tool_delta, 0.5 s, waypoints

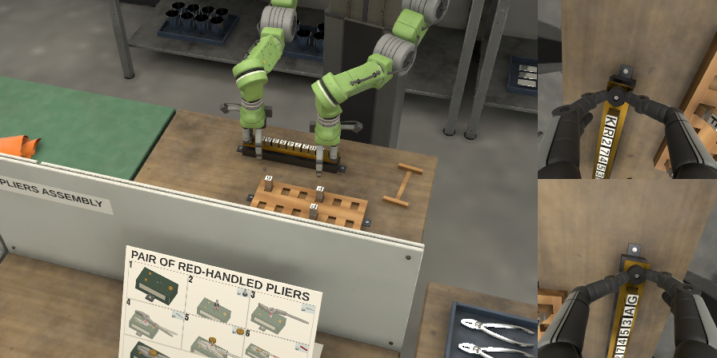R -74 1269 1405, 1 99 11, 10 -11 99, 20, tips 17 -4 142, 18 32 148, -18 60 147, -18 -60 147. L 127 1271 1332, 1 99 11, -10 11 -99, 20, tips 19 2 141, 18 -33 148, -18 -60 147, -18 60 147. Base. Camera 1330, -2 71 70, 100 3 0

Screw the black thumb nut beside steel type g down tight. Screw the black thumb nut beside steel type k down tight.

R502497500500498516485t501515491i500472492m500500500r500500500 L498498500500502517485t499485490i500526493m500500500r500500500 B500500500
